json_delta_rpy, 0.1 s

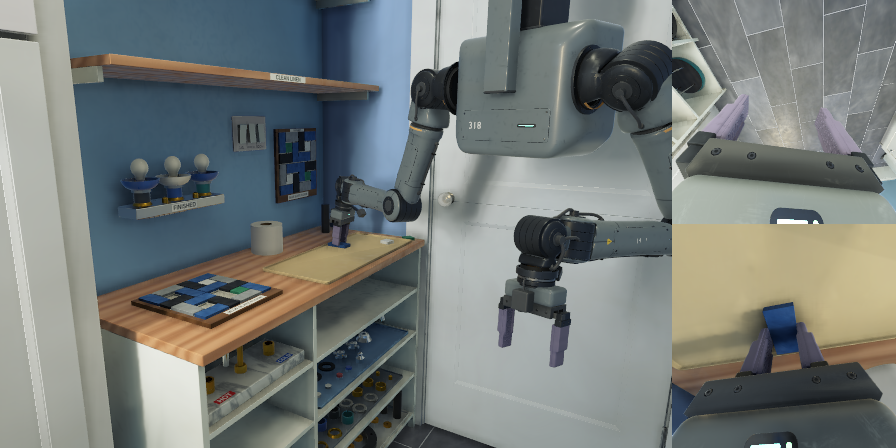R -7 -739 27, 5 -14 -99, 94 35 0, 36. L 267 218 55, 9 5 -99, 2 100 5, 94. Base. Camera 1032 674 465, -57 -79 -21, -81 59 0

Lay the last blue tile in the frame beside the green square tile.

{"right": {"position": {"x": 0.1, "y": 0.0, "z": 7.8}, "grip": 0.28}}
